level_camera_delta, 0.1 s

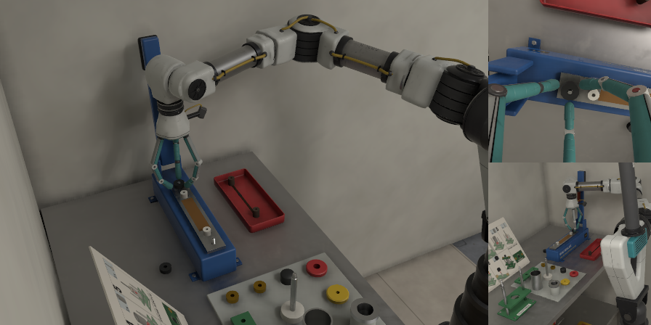R -174 817 1096, 0 100 0, 10 0 -99, 34, tips 0 -24 199, 20 12 199, -20 11 199. Base. Camera 918, -1 57 82, 100 1 0

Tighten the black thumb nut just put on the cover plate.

R499502501500428500501t500500500i500500500m500500500 B500500500
